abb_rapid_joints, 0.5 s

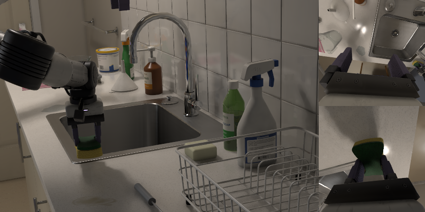R joints 70 76 -99 137 -115 74 -18, 309 -324 985, 0 0 -100, -99 13 0, 45. L joints 110 40 -97 84 104 -97 44, 584 251 1276, 0 0 -100, 0 -100 0, 94. Torso joints 605. Base. Camera 62 -1651 1432, 31 91 -27, 94 -34 -6
T_ROB_R: MoveAbsJ [69.8,76.5,-99.0,137.0,-115.0,74.3,-18.0], vmax, fine, tool0;
T_ROB_R: g_MoveTo 45.2;
T_ROB_L: MoveAbsJ [109.5,40.1,-97.2,83.9,104.2,-97.0,43.9], vmax, fine, tool0;
T_ROB_L: g_MoveTo 94.0;
Set_torso [605.4];
Set_base [0.0,0.0,0.0];

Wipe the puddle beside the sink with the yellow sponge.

T_ROB_R: MoveAbsJ [69.5,53.8,-96.5,135.4,-115.2,82.9,-0.9], vmax, fine, tool0;
T_ROB_R: g_MoveTo 43.8;
